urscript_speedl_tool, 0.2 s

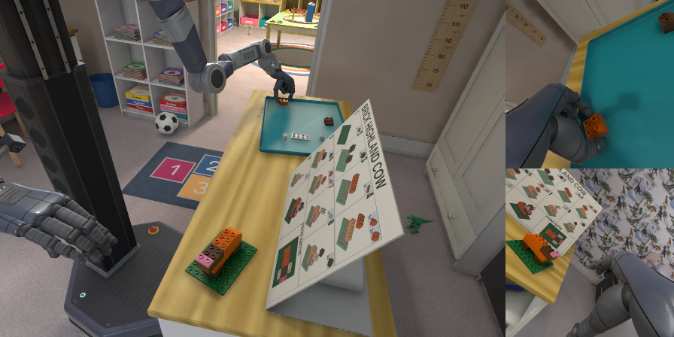R -249 384 284, 42 90 -14, 89 -43 -14, 96, tips 15 -12 123, 21 106 124, 4 106 125, -13 107 122, -28 104 102. L 158 506 1164, 1 100 0, -93 1 -37, 22, tips 15 -22 124, 16 -73 125, 6 -44 74, -10 -40 66, -21 -39 60. Base. Camera 1311, 3 61 80, 100 -6 0

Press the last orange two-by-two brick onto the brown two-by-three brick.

speedl(in_tool([0.000, 0.000, 0.000, 0.00, 0.00, 0.00]), a=5) # right
rq_move(0) # right
set_thumb([0.000, 0.000, 0.000]) # right
set_index([0.000, 0.000, 0.000]) # right
set_middle([0.000, 0.000, 0.000]) # right
set_ring([0.000, 0.000, 0.000]) # right
set_little([0.000, 0.000, 0.000]) # right
speedl(in_tool([-0.001, -0.001, 0.006, 0.00, 0.00, 0.00]), a=5) # left
rq_move(208) # left
set_thumb([0.000, -0.008, 0.000]) # left
set_index([0.000, 0.010, 0.000]) # left
set_middle([0.000, 0.000, 0.000]) # left
set_ring([0.000, 0.000, 0.000]) # left
set_little([0.000, 0.000, 0.000]) # left
set_base([0.000, 0.000, 0.00])
